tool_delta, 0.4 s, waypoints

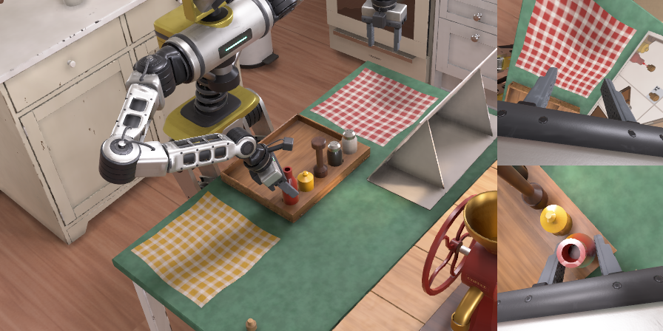R -46 1240 1289, 49 86 13, 27 -1 -96, 40. L 244 1108 1690, 0 100 1, 87 0 -49, 64. Base. Camera 1320, -8 67 74, 99 12 0

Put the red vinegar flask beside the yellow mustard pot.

R495500508500500500490 L500500500 B500500500
